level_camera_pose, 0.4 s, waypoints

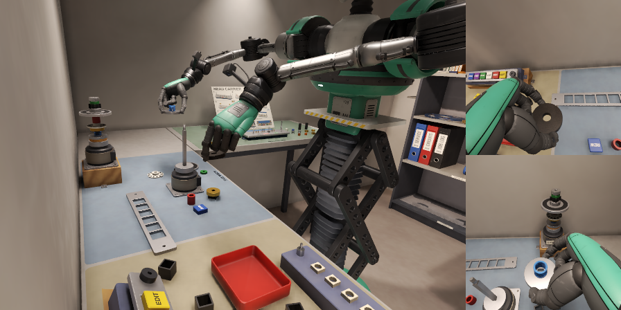R -204 163 978, 10 81 -58, -99 0 -17, 34, tips 14 14 124, 14 81 125, 6 45 63, -10 43 56, -22 42 51. L -33 201 628, -27 94 20, 56 -1 83, 31, tips 15 -15 124, 15 -77 126, 6 -45 63, -10 -43 56, -22 -42 51. Base. Camera 408, 2 31 95, 100 -5 0
R449541494510581442401500483034t500500500i500500500m500500500r500500500l500500500 L492550407473594520556499583031t500500500i500500500m500500500r500500500l500500500 B500500500

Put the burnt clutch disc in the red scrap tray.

R449541494510581442401500483019t502524495i503476496r500499500 L507566375480598510543500590017t501482497i502519497
